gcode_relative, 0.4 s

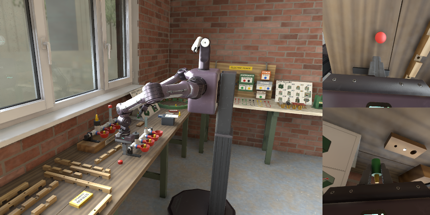R 653 -309 72, 53 7 -85, -36 92 -15, 23. L 458 359 47, 0 0 -100, 100 -2 0, 0. Base. Camera -128 1502 692, 29 -92 -27, -95 -30 2

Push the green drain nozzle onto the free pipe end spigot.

T1 G91 G1 X-27.5 Y22.6 Z35.7 A-11.0 B2.3 C34.2 S0.1
T2 G91 G1 X0.2 Y-0.2 Z-1.3
